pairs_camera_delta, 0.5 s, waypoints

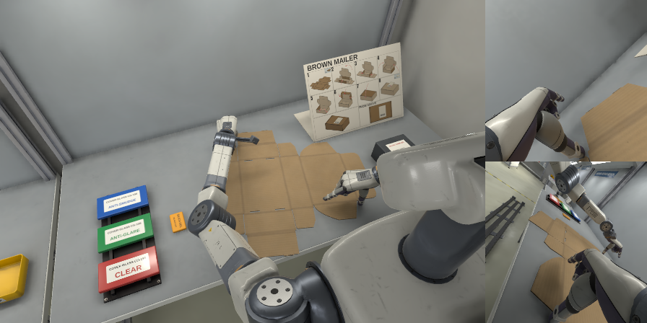R 329 129 1005, -19 65 73, -98 -17 -10, 74, tips 12 -14 122, 15 106 124, 6 43 75, -10 40 66, -21 39 59. L -37 -120 1237, 6 21 98, 2 98 -21, 69, tips 17 9 124, 15 -106 124, 6 -43 75, -10 -40 66, -21 -38 60. Base. Camera 868, -5 -68 -74

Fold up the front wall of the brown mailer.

R: position x=-5 y=-8 z=+11 rotation rx=+0.0 ry=+0.9 rz=+2.0 grip=-15 thumb thumb_x=+6 thumb_y=+8 thumb_z=+3 index index_x=+0 index_y=+0 index_z=+0 middle middle_x=+0 middle_y=+0 middle_z=+0 ring ring_x=+0 ring_y=+0 ring_z=+0 little little_x=+0 little_y=+0 little_z=+0 | L: position x=-27 y=+37 z=-19 rotation rx=-4.9 ry=+1.9 rz=+2.9 grip=+12 thumb thumb_x=-1 thumb_y=+12 thumb_z=-4 index index_x=+0 index_y=+0 index_z=+0 middle middle_x=+0 middle_y=+0 middle_z=+0 ring ring_x=+0 ring_y=+0 ring_z=+0 little little_x=+1 little_y=+0 little_z=+0 | base forward=+0 left=+0 turn_left=+0.0
